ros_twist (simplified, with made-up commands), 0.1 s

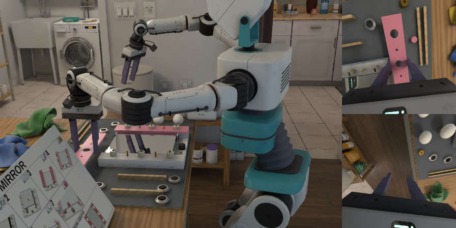R 674 -153 173, 32 -2 -95, 7 100 0, 56. L 532 369 73, 1 0 -100, 95 31 1, 57. Base. Camera -273 1343 651, 41 -84 -35, -90 -43 -2

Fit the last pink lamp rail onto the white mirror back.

right_twist: {linear: {x: 0.000, y: 0.000, z: 0.000}, angular: {x: 0.00, y: 0.00, z: 0.00}}
right_gripper: {position: 0.056}
left_twist: {linear: {x: -0.124, y: -0.057, z: 0.087}, angular: {x: 0.06, y: 0.04, z: -0.85}}
left_gripper: {position: 0.049}
cmd_vel: {linear: {x: 0.000, y: 0.000}, angular: {z: 0.00}}
